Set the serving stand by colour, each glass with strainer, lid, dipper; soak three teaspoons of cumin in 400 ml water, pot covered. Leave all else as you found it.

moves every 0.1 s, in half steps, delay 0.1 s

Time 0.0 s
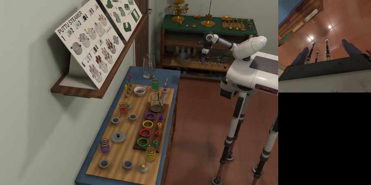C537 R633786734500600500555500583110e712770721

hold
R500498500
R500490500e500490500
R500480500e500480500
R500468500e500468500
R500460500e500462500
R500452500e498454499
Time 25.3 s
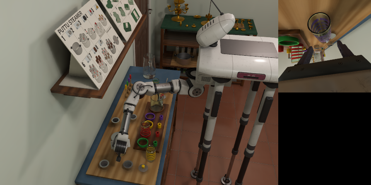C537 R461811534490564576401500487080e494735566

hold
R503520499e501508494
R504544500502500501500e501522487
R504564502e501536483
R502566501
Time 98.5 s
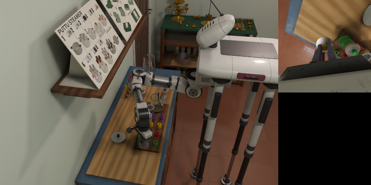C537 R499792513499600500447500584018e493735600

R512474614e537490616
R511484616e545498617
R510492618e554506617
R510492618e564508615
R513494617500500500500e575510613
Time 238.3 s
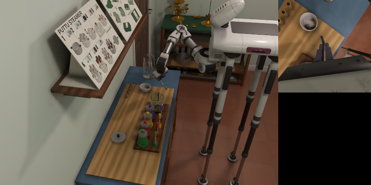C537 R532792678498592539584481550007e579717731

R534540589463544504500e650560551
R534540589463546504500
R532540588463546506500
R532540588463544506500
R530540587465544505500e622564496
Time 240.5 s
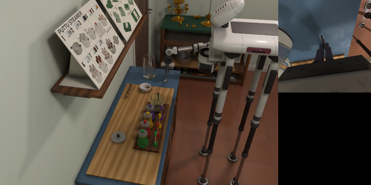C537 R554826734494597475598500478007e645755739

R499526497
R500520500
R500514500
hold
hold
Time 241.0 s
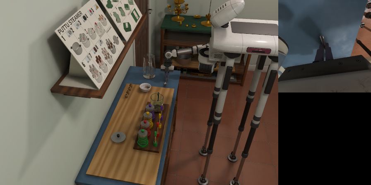C537 R554832733496597475598499478007e644759739

hold
R500500500500502500540
R500500500500502500540
R500500500500500500540
R500500500500500500540
R500500500500500500540
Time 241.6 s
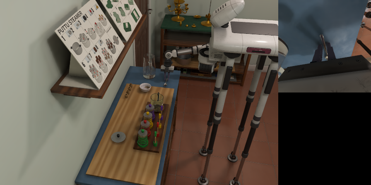C537 R554832733496597475597499477024e644759739

R500500500500500500540
R500500500500500500540
R500500500500500500540
R500500500500500500540
R500500500500500500539
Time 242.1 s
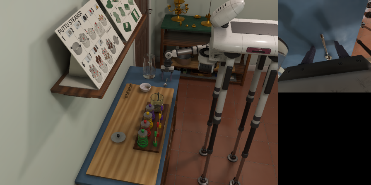C537 R554832733496597475597499477071e644759739

hold
hold
hold
hold
R500496500
R500480500
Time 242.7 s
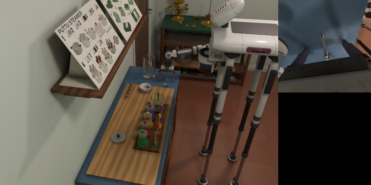C537 R554832733496597475597499477110e644759739

R502460501e504474502
R500436500500498500500e506462502
R499416497e506454502
R495402496500496500500e501452503
R493394495500496500500
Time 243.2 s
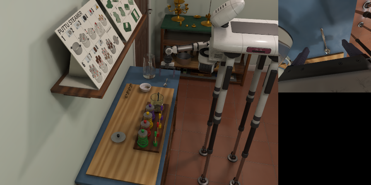C537 R553820733495597475598499478110e645752739

R485392489503492499500
R477398482504488500500e473442506
R462408471506482501500e459442509
R449422461508476501500
R432454451510468502500
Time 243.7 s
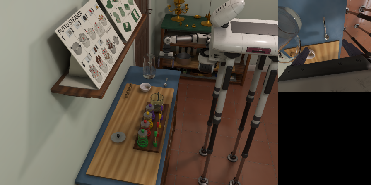C537 R548794730497597478599500486110e640738740

R422488444512464503500
R419522441514462504500
R421542442514464504500e399504507
R424554443512464503500e399512502
R425558446512466503500e401514497
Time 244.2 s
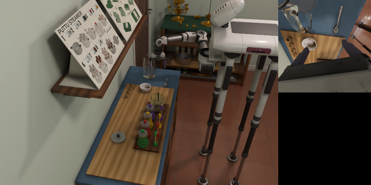C537 R529792716501599488599501517110e617735743

R425562446512466503500
R426562449511468505500
R432560451509474504500
R440556457507482503500
R457546468
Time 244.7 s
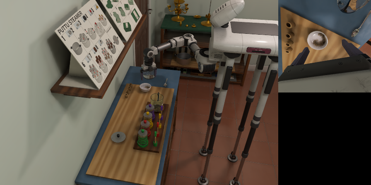C537 R510807703501600498590500544110e592740741

R474532480
R489520491e483506493
R495512496e494500499
R498506499
hold
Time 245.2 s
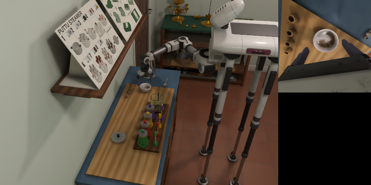C537 R504815698500600500588500548110e583744738

hold
hold
R506522502
R509542504501500498500
R507550503
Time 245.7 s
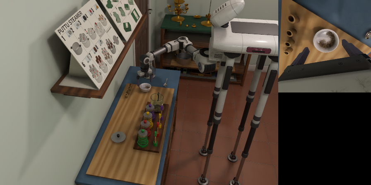C537 R504817698500600500588500548110e583745738

R502540501
R500522500
R500508500
hold
hold
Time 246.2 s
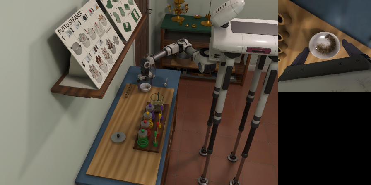C537 R505825698501600501588499548110e583749738

R500500500500500500476
hold
hold
hold
hold
hold
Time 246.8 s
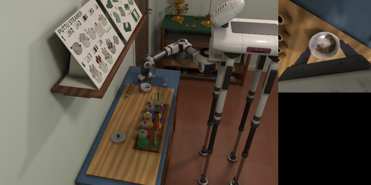C537 R505825698501600501588499548094e583749738

R500496500
R497484497500506500490e496484500
R494470493500514500500
R488468486500524500500
R484472482500534500500
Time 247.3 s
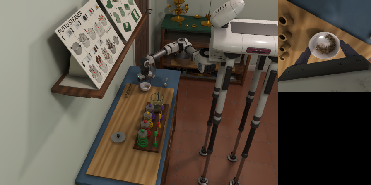C537 R504822697501600500591499542094e583747738

R481480479500538500500
R480482476500540500500
R480486476500540500500
R480488476500540500500e478494491
R481490479500538500500e477492488
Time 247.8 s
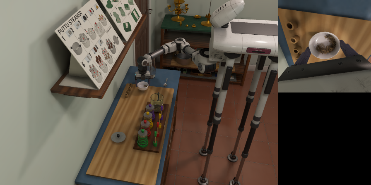C537 R499817692500600500600500509094e577746736

R481492479500538500500e475492487
R483496479500536500500
R482494481500532500500
R487508484500520500500
R488516488
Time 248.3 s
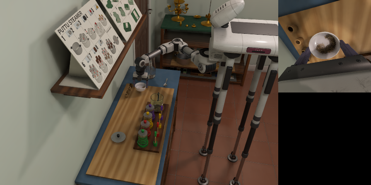C537 R494816686500600500597500477094e571745732

R492518492
R499512497
R500506500
hold
R500500500
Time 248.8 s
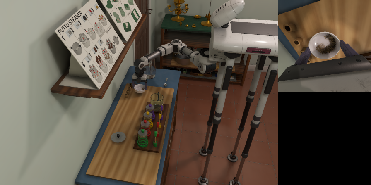C537 R493819685500600500597500477094e569747732

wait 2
R500498500
R500506500
R498522499
R498532499
R498528499
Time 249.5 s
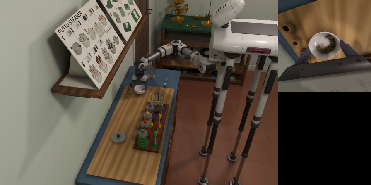C537 R493823685500600500597500477094e569749731

R500516500e492502499
R500506500
hold
hold
hold
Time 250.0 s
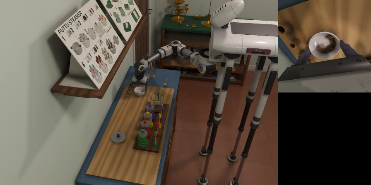C537 R493825685500600500597500477094e569750731

R500500500501500498517
hold
R500500500
hold
hold
hold
